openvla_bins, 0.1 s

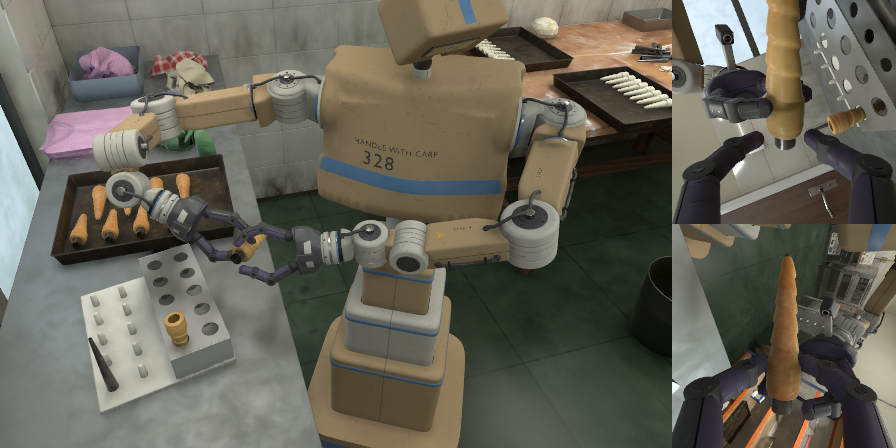R -176 44 973, 87 46 15, 48 -76 -44, 24, tips 0 -21 146, 0 20 146. L -170 59 938, -99 9 8, 12 93 35, 37, tips 0 27 146, 0 -27 146. Base. Camera 863, 0 -77 -63

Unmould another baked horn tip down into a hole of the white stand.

128 128 128 128 128 128 20 128 128 128 128 128 128 128 128 128 128 128 128 76 128 128 128 128 128 128 128 128 128
